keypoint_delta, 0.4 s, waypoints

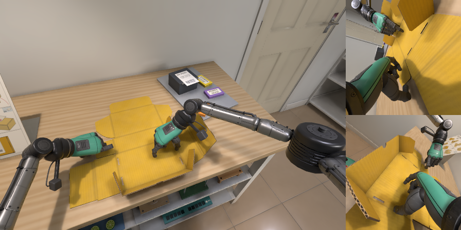R -8 598 381, 0 100 0, -93 0 -37, 50, tips 15 3 124, 15 91 125, 7 44 74, -9 40 66, -21 39 59. L -267 604 378, -8 90 44, -94 8 -33, 28, tips 16 -17 106, 16 -78 107, 6 -44 75, -10 -40 66, -22 -39 59. Base. Camera 614, 2 72 70, 100 -3 0

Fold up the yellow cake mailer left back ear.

R496513498513497504505502500t499500501i500505501m500500500r500500499l500499499 L505514504495501498503500501t500500500i500500500m500500500l500500500 B500500500
